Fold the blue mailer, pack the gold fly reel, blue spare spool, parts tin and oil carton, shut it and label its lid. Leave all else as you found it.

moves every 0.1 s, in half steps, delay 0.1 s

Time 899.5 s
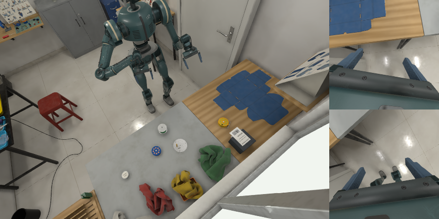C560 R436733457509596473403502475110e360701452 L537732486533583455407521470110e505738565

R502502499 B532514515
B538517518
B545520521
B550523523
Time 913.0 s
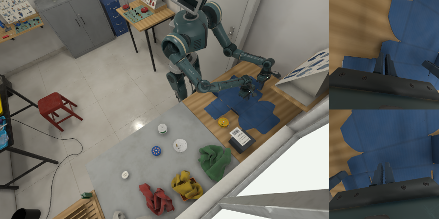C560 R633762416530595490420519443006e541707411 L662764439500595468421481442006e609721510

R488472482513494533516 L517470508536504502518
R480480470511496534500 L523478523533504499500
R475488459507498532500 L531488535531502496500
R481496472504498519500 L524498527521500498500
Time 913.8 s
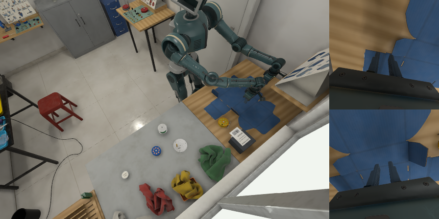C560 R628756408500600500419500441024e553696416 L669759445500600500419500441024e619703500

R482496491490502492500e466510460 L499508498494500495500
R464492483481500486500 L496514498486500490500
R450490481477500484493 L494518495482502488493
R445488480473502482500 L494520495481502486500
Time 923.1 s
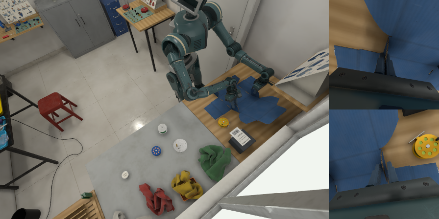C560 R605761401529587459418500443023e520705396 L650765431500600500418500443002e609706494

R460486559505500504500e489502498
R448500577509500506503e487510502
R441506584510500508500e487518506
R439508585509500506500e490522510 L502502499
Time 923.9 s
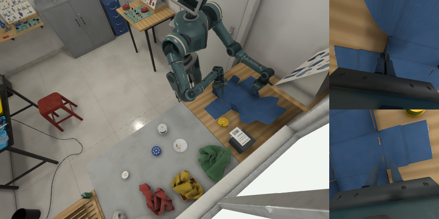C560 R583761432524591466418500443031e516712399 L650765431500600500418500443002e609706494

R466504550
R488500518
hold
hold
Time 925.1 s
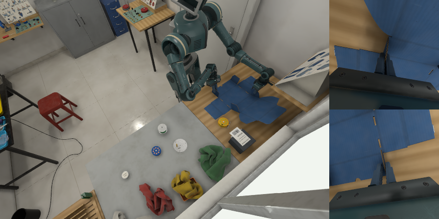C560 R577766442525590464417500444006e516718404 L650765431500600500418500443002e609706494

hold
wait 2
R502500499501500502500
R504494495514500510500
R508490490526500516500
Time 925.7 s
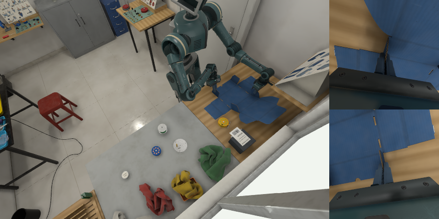C560 R577766442525590464418500443002e516718404 L650765431500600500418500443002e609706494

R508490487531502520500
R510490486531502520500
R510490486531500520500
R510492486531500520500
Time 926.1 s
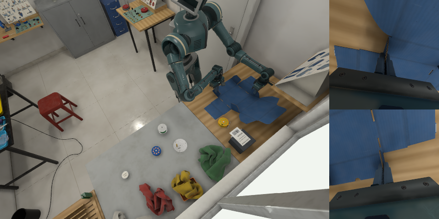C560 R578764440511598485418500443002e515714400 L650765431500600499418500443002e609706494

R510494486531502520500e509484492 L500500500500500500500
R511496485531502520500
R511496485531502520500
R511498485532502522500
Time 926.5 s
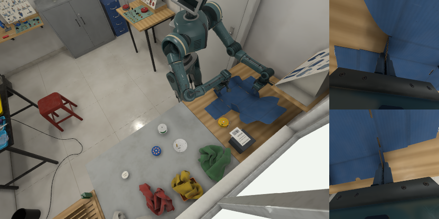C560 R581762436495600508418500443002e516711399 L650765431501600500418500443002e609706494

R510500483529502521500
R510502483529500521500
R510504483529500521500 L499500498
R510506486529502521500
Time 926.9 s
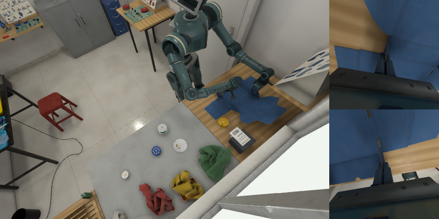C560 R583761433478592532418500443002e521711400 L650765431501600500418500443002e609706494

R510508486528502520500
R508508487524500517500
R502506496502500503500
R494502509479500487500
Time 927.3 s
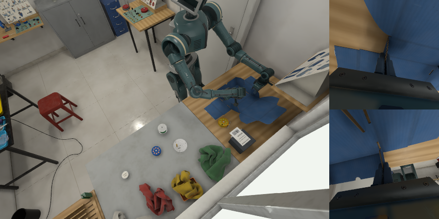C560 R585762430465578551418501443002e529710404 L650765431501600500418500443002e609706494

R490500514469502480500
R490502514468502478512
R490502514468500478500
R490498514470500481500
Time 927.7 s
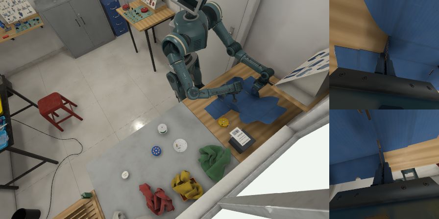C560 R584761432476590535418500443007e522711401 L650765431500600500418500443002e609706494

R492486510473500482500
R498474504477500484500
R500470500480500485500
R499468503480500485494e498484487
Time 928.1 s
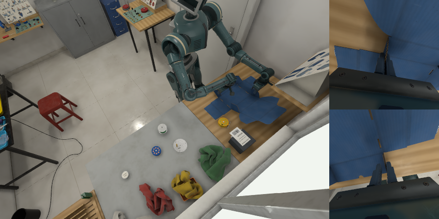C560 R582759434489598516418500443014e518710398 L650765431500600500418500443002e609706494

R492468513479500487500
R486470519483500490500
R490482514491500494500
R496494505
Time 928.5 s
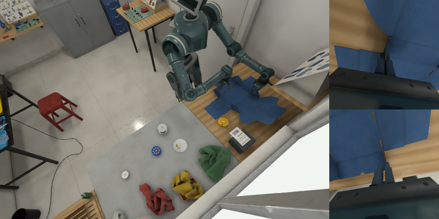C560 R581752437500600501418500443007e518708396 L650765431500600500418500443002e609706494

hold
hold
R497512502500500500493
R493522505
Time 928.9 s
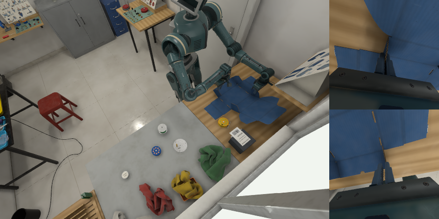C560 R580751437500600500418500443007e518708396 L650765431500600500418500443002e609706494

R495522503
R502514499
R510506486
R518502473 L500502500496500498500
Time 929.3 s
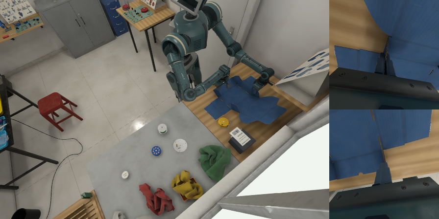C560 R579755438500600500418500443000e517709397 L650765431500600500418500443002e609706494

R521504466 L498502504487500492500
R521508466 L496500508478500486500
R520512469 L492498510473500482500
R520514469 L491500511472500480500
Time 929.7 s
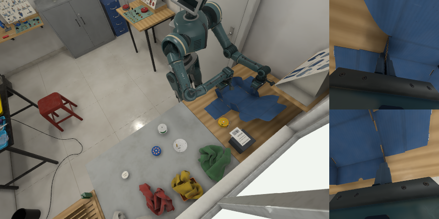C560 R584754431500600500418500443000e517707396 L649765432507599489418500443002e606716500

R520516469 L491500511472500480500
R519518470 L492502513473500482500
R517520472 L491504511473502482500
R516522474 L491504511472502480500
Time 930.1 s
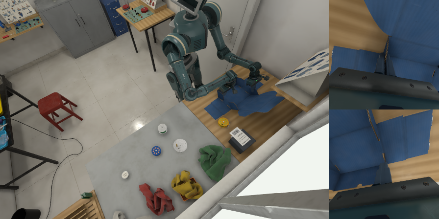C560 R588756425500600500418500443000e519706396 L647764435521593469418500443002e598730513

R516526477 L489506512474500479500
R511528480 L491506511476500483500
R505522489500498500500 L493506507485502489500
hold
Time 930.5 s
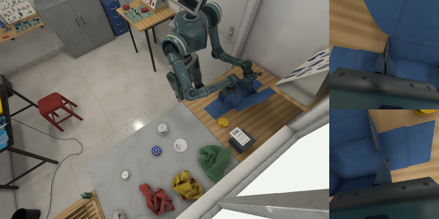C560 R592760420500600500417500444000e520707396 L645764438534581452418500443002e589738525

R498508501
L500504500500500500500
L500504500499500498500
L498508504490500492500
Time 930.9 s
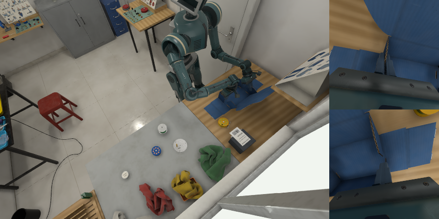C560 R592760420501600500418500443000e520707397 L645764438534580451418500443002e588739527

L496512508477500484500
L494514509471502479500e452520554
L492516510471502479500e453514552
L494516509477500484500e468510541
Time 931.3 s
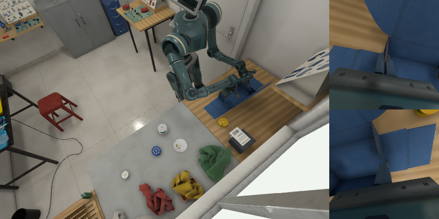C560 R592760420501600500418501443000e520707397 L644765439543565437418500443002e582742535

L496514508485500489500e480506528
L497514507490500492500
R500500500 L499516506488500493500
R500466500 L500518507487500499500
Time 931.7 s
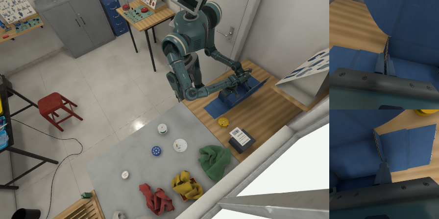C560 R592760420501600500418500443000e520707397 L643766441547555431418500443002e577743541

R499426498e502470482 L503518508486500507500
R478428479495502489500e463468467 L504520509485500513500
R452456455490504475500 L503520508485500513500
R436476442490502468500 L502522506489500505500
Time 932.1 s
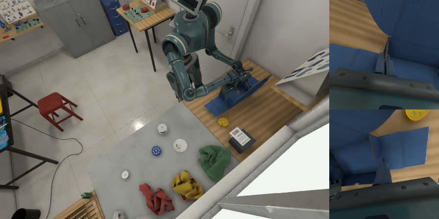C560 R588748417507600497418504444000e517702393 L644765441543553427418490443002e579743544

R433486441493502468500
R432504442497502471500
R430522444502502474500
R432538447507502478500
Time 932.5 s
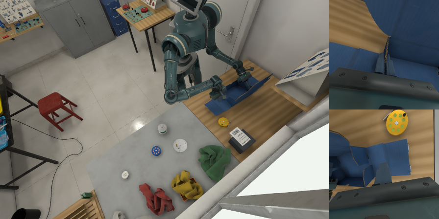C560 R573747405530595494420522445000e488698387 L644765442542553427418487444002e580743545

R436550452509500482500
R437554454510500483500
R440552458510500483500
R461534471507500488500
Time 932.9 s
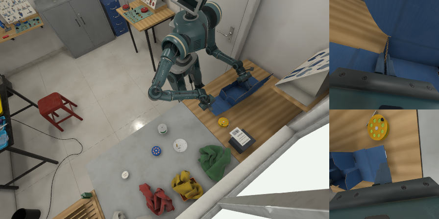C560 R558758394543590500423537447000e464689390 L644765442542553427418487444002e580743545

hold
hold
R503500501
R501504502502500499500
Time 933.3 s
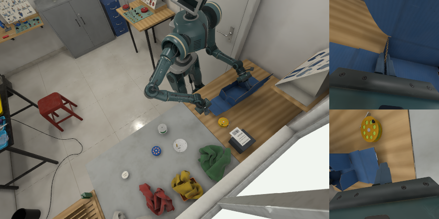C560 R555760392547588502425541448000e459685392 L644765442542553427418487444002e580743545

R509528513507502493500
R517554525513504484500
R521550527513502479500 L497522502494500499500
R521526520511502480514e506512501
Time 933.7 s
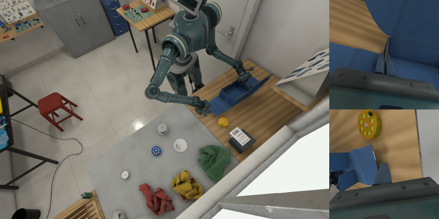C560 R557768396554584507428550452000e460689393 L644765442542553427418487444002e580743545

R517496510510500483500 L494520502497500492500
R509472503508500487526 L493520500503500486500
R517464510510500486500 L490520500505500482500
R527464515510500486523 L490520500503500483500
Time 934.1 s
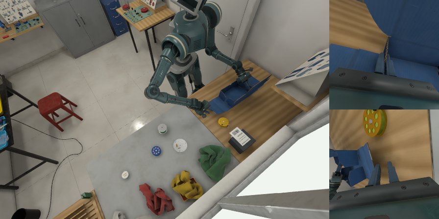C560 R560766398564576513435562456024e459688393 L644765441546554429418494443002e579743544

R536456521508500487500 L493522500500500490500
R545444530508500487520
R555448535508500490500
R563460539506500491519
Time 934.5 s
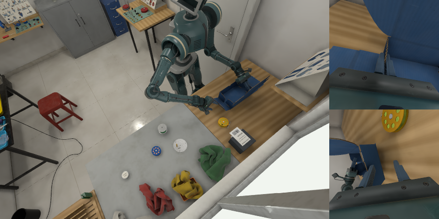C560 R568755403571568518441571461055e460688392 L643765441549553431418500443002e576743542

R566482544505500494500
R569500545504500495513
R565518543
R559528540499500503491
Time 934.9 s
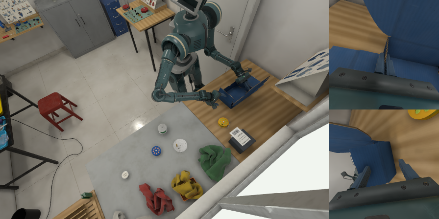C560 R583752413574564520445575463077e468697392 L643765441548553431418500443002e576743542

R555524535493500512500
R549514529486500522491
R542506522482500527500
R532504519481500530500
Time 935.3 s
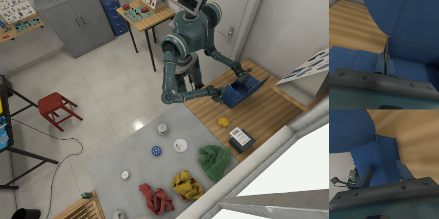C560 R594756420566573515437566458064e482709394 L643765441548553431418500443002e577743542

R520506511483502524500
R511510505484502518500
R506514501485502517500e539500500
R506514498486502515491
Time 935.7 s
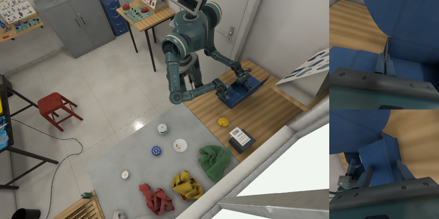C560 R597757422554584504427549451064e495712395 L643765441548553431418500443002e576743542

R504516495486502515500
R501518494486502515500
R500518493486502515500
R500520493486502515491
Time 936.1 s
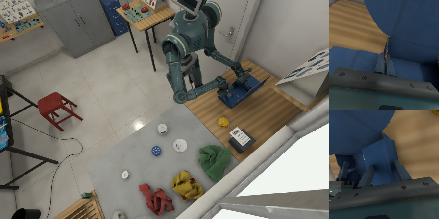C560 R598760421545589494422536448056e503712396 L643766441548554431418500443002e577743542

R500520493486502515500
R501520494486500515500
R501522494486500515500
R498522494485502513493
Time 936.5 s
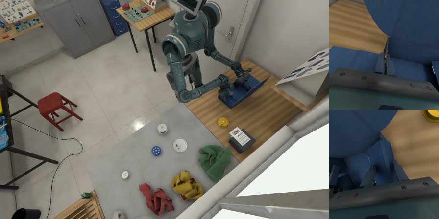C560 R598763420535592483419521446047e509713398 L643766441548554431418500443002e576743542

R497526492480502516500
R499534491477500520492
R497540488481500515500
R495546486487500506490
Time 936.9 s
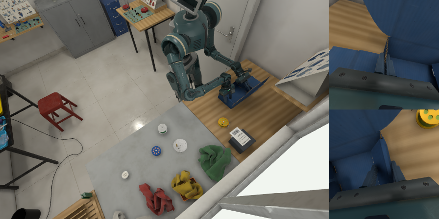C560 R598766419525592469417504445039e517714401 L643766441549554431418500442002e576743542

R488542482492500503490
R482534481497500502490
R482528484501500504490
R484522484499502506490
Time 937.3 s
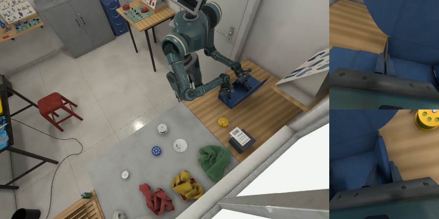C560 R597768417526590465417502444029e517715401 L643766441549554431418500442002e576743542

R485520486499502506490
R487520487499502506490
R488530486499502506490e500498500
R489542488497502507490
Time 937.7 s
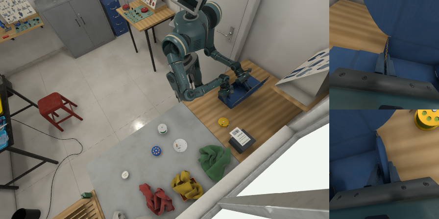C560 R597769417526590466417503444023e516715401 L643766441549554431418500442002e576743542

R489552488497502507490
R489558491500502507490
R490556492502500506490
R488552493502500506490
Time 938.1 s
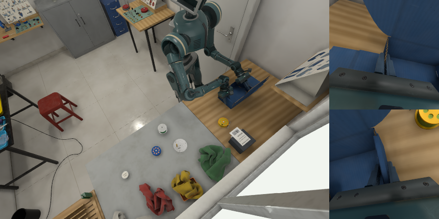C560 R597772417526590465417502444024e516715402 L643766441548554431418500443002e576743542

R484552491500502507490
R483550490500502507490
R483550490500502510490
R483550490500502510490
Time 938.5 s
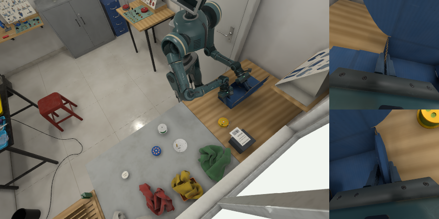C560 R597772417527590465417503444026e516715402 L643766441548554431418500443002e576743542

hold
hold
R484534491
R486516490
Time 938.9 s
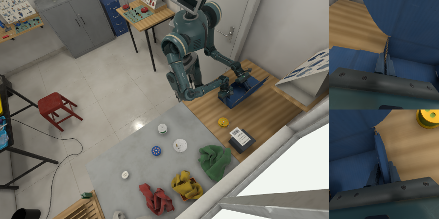C560 R597772417526590465417503444025e516715402 L643766441548554431418500443002e576743542

R486504490
R487492492
R492488491
hold
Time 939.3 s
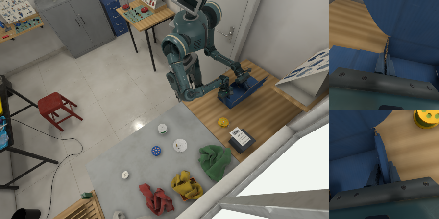C560 R596771416524591465417501445024e516715401 L642766441547554430418499443002e576743542

R497498492498500501490
hold
R498500494500500500490
R498502494500500500490
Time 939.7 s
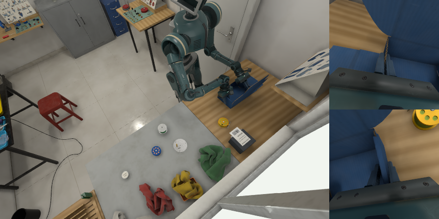C560 R596770416524591465417500445021e516715401 L642766441547554430418499443002e576743543

R498502494500500500490
hold
hold
R503502498500500500511
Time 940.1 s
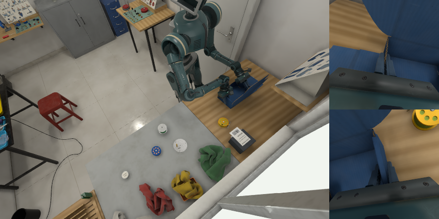C560 R595770416524591465417500445019e516715401 L642766441547554430418499443002e576743542

R508506497
R508510497
R504512499
R502518499
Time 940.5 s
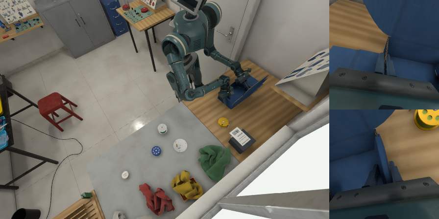C560 R597771416524591465417501445030e517715402 L642766441548554431418500443002e576743542

R500522500
R500524500
R497524499
R496524498
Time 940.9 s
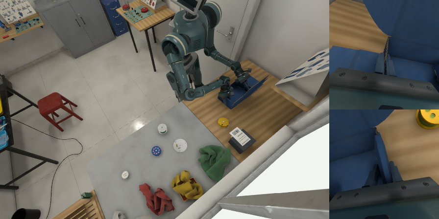C560 R597772416524591466417501445030e517715402 L642766441548555432418500443002e576743542

hold
hold
hold
hold
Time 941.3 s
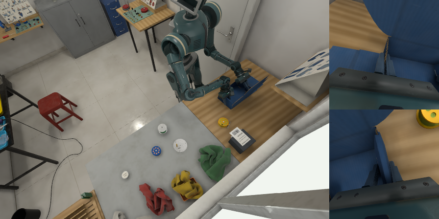C560 R597773416524591466417501444030e517716402 L642766441548555432418500443002e576743542

hold
hold
hold
hold
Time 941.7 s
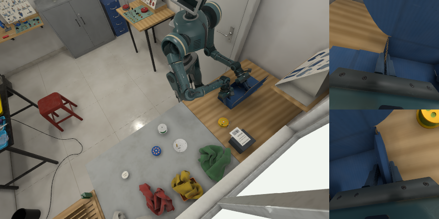C560 R597773416524591466417501444030e517716402 L642766441548555431418500443002e576743542

hold
hold
L501520502498502497500
R498522497497500499504 L501524504503502501500
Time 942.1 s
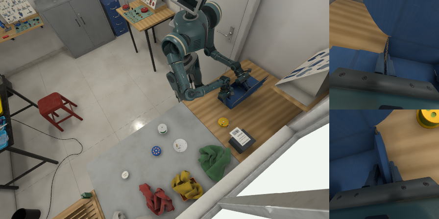C560 R597773416523591466417501444030e517716402 L642766441548555432418500443002e576743542

R499522498 L501526504505500504500
R502520499497500499508 L499530506509500506500
R503520501 L497532507512500507500
R503520501 L497534507512500507500
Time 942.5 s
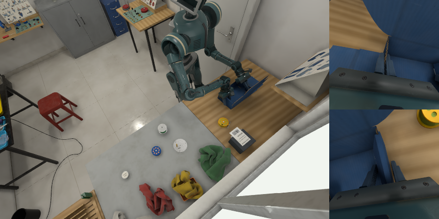C560 R597773416523591467417501444038e517716402 L642766441546558433418500443002e577743541

R503520501 L497534507
L499534506509500506500
L499532506
hold
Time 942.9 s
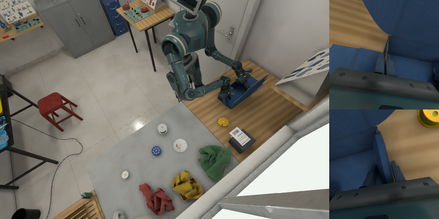C560 R597773416523591467417501444038e517716403 L642767442545560434418500443002e578743540

hold
hold
hold
hold
